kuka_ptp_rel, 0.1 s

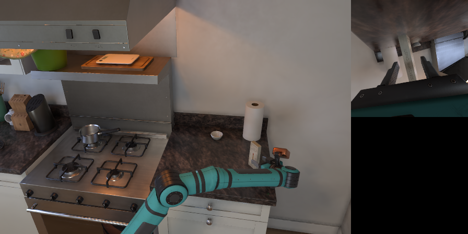R joints 20 30 72 74 93 -104, 946 -87 72, 21 94 -26, -98 22 0, 58. Camera -38 -843 992, 47 74 -48, 83 -55 -4

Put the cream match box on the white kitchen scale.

PTP_REL {A1 -0.67, A2 -0.04, A3 0.04, A4 0.18, A5 -0.62, A6 0.18}
GRIP(44.7)
